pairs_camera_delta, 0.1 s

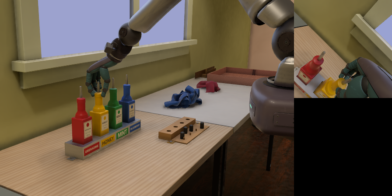R -171 -18 1170, -2 97 24, -94 -10 33, 21, tips 15 28 124, 21 64 126, 4 64 125, -12 59 121, -28 61 109. Base. Camera 458, 1 -97 -24

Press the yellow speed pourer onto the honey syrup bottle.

position x=+0 y=+14 z=+3 rotation rx=-0.1 ry=+0.0 rz=-0.1 grip=-17 thumb thumb_x=+3 thumb_y=+34 thumb_z=-14 index index_x=-1 index_y=-19 index_z=-7 middle middle_x=+0 middle_y=-10 middle_z=-4 ring ring_x=+0 ring_y=+0 ring_z=+0 little little_x=+1 little_y=+0 little_z=+0 | base forward=+0 left=+0 turn_left=+0.0
